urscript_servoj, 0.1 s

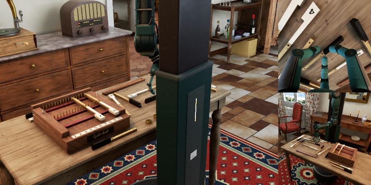R joints 51 -12 93 -31 -101 -61, 159 -168 57, 5 5 -100, 99 15 6, 30, tips 0 -23 153, 20 12 152, -21 12 153. Torso joints 835. Base. Camera -769 934 680, 64 -66 -40, -73 -68 -3
servoj([0.8859, -0.2083, 1.6172, -0.5344, -1.7654, -1.0630])
rq_move(203)
set_thumb([0.000, -0.023, 0.153])
set_index([0.020, 0.012, 0.152])
set_middle([-0.021, 0.012, 0.153])
set_torso([0.835])
set_base([0.000, 0.000, 0.0000])

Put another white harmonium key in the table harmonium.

servoj([1.0595, -0.2644, 1.6554, -0.6485, -1.5224, -1.4375])
set_index([0.021, 0.011, 0.152])
set_base([0.000, 0.000, -0.0003])
